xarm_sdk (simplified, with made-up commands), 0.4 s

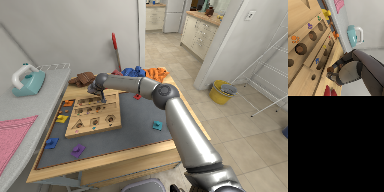R 628 161 939, 41 -9 -91, 29 96 3, 5, tips 13 26 104, 13 52 105, 5 37 58, -8 35 51. Base. Head -12 47. Camera 129 -17 1401, 67 -15 -73, -21 -98 0
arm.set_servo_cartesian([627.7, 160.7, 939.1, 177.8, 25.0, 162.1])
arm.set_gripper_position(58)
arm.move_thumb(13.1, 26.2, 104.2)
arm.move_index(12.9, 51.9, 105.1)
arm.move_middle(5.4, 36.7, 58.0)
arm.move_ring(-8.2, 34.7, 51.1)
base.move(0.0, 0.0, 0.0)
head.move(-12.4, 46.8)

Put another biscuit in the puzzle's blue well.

arm.set_servo_cartesian([628.5, 173.1, 901.5, 178.3, 26.0, 165.3])
arm.set_gripper_position(0)
arm.move_thumb(12.7, 30.8, 102.9)
arm.move_index(13.1, 47.7, 103.9)
arm.move_middle(5.4, 36.6, 57.8)
arm.move_ring(-8.2, 34.7, 51.0)
base.move(-0.1, 0.1, 0.0)
